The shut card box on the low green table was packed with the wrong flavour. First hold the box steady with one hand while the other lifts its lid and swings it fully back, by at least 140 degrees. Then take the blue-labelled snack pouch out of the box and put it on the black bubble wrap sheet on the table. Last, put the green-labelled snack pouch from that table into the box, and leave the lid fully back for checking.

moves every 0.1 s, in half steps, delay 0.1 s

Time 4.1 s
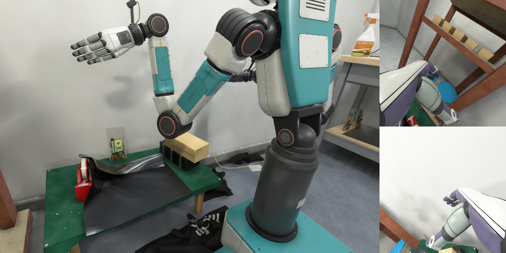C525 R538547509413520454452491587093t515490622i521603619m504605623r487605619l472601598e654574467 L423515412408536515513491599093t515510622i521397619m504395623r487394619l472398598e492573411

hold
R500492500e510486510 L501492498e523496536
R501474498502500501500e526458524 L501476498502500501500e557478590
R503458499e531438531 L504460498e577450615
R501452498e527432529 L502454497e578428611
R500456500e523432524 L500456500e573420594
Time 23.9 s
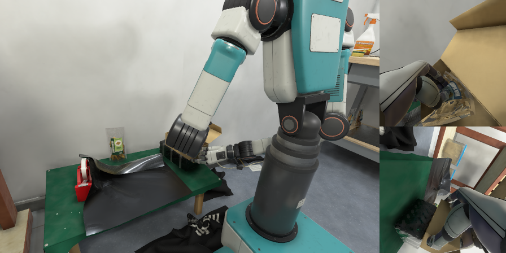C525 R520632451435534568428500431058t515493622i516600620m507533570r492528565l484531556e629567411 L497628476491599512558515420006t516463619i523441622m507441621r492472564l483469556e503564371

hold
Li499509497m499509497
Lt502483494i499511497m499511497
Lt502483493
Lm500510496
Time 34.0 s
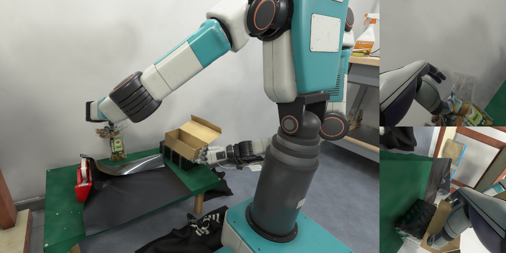C525 R520632451435534568428500431058t515494622i516601620m507533570r492528565l484531556e629567411 L417601466494588547511547412052t515486621i524419623m506419623r491468578l481468570e470538368

hold
Lt501498500m500501500
Lt501493500i500503500m500504500r500501497l501500498
Lt501500500i500499500m501500500r500501500l501499500
Li500499500m500499500
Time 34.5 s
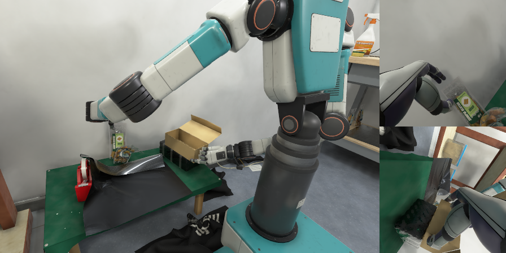C525 R520632451435534568428500431058t515494622i516601620m507533570r492528565l484531556e629567411 L417601466494588546511547412049t515484622i524420623m506420623r491468578l482468570e470538368

Lr500500501
Ll500500501
hold
hold
hold
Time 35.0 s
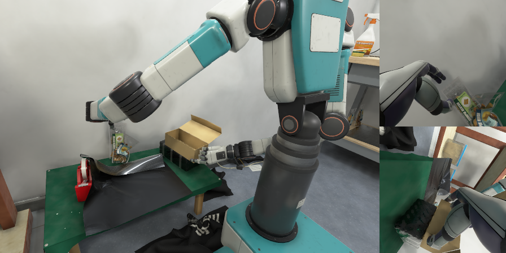C525 R520632451435534568428500431058t515494622i516601620m507533570r492528565l484531556e629567411 L417601466494588546511547412051t515485622i524419623m506419623r491469579l482468570e470538368

hold
hold
hold
hold
hold
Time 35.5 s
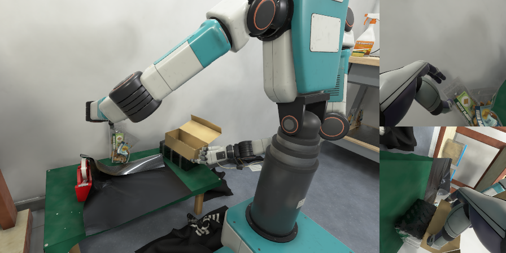C525 R520632451435534568428500431058t515494622i516601620m507533570r492528565l484531556e629567411 L417601466494588546511547412051t515485622i524419623m506419623r491469579l482468570e470538368

hold
hold
hold
hold
L516508504500500509500
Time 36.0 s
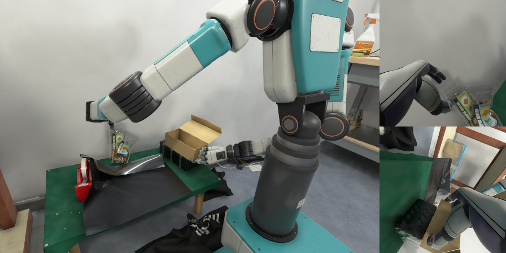C525 R520632451435534568428500431058t515494622i516601620m507533570r492528565l484531556e629567411 L417601466494588546511547412051t515485622i524419623m506419623r491469579l482468570e470538368

L534516510497500517500
L550526512495498525500
L560532516497496530500
L566534517496496532500
L562530517496498532500
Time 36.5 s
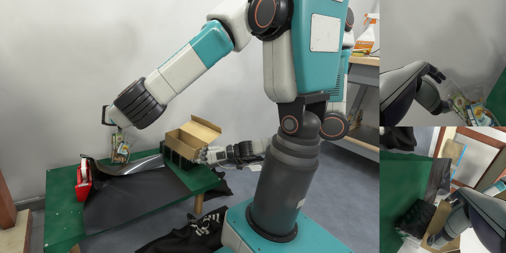C525 R520632451435534568428500431058t515494622i516601620m507533570r492528565l484531556e629567411 L427607469478587544504546411051t515485622i524419623m506419623r491469579l482468570e474542364

L548524513497498526500
L534516510497498517500
L519508504
hold
hold
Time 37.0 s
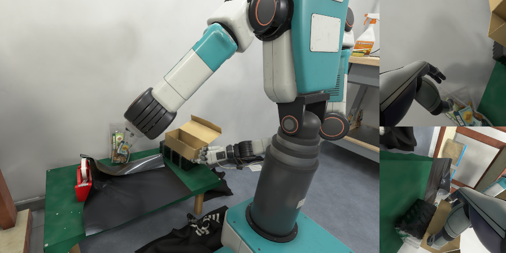C525 R520632451435534568428500431058t515494622i516601620m507533570r492528565l484531556e629567411 L438612472460582541497543410051t515485622i524419623m506419623r491469579l482468570e480547363

hold
L493514505t500498500i500502500m500503500
L484528507501500503500t500496500i500504500m500505500
L484534507
L486534504500500500500i500504500m500504500e540540534
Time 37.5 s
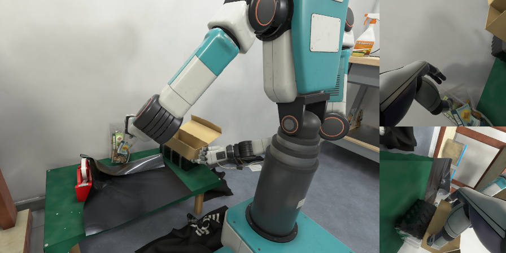C525 R520632451435534568428500431058t515494622i516601620m507533570r492528565l484531556e629567411 L435617473459582541496544410046t515483622i524422623m506423623r491469579l482468570e484551365

L486532504i500505500m500504500e535534536
L488530500i500506500m500504500
L488526500t499498500i500506500m500504500
L490522501t499497500i500506500m500504500
L495514502t500496500i500506500m500504500
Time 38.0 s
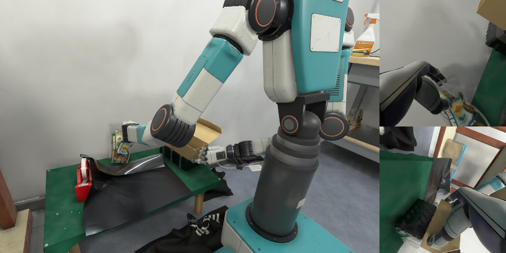C525 R520632451435534568428500431058t515494622i516601620m507533570r492528565l484531556e629567411 L432625474460582541496544410036t515481622i524429623m506429623r491469579l482468570e492560374

Lt500496500i500507500m500504500
Lt500496500i500507499m500504500
Lt500496500i500506499m500504500
Lt500496500i500504499m500504500
Lt500496500m500504500
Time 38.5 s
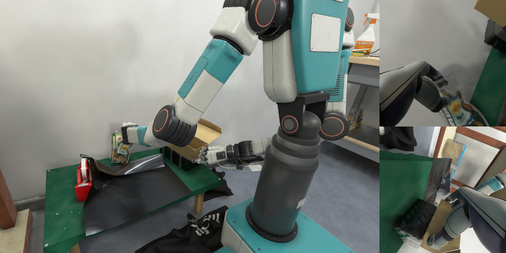C525 R520632451435534568428500431058t515494622i516601620m507533570r492528565l484531556e629567411 L431626474460582541496543410023t515475622i524439622m506435623r491469579l482468570e493561377

Lt500495500m500504500
Lt500495500m500504500
Lt500495500m500504500
Lt500495500m500504500
Lt500495500i500495501m500504500
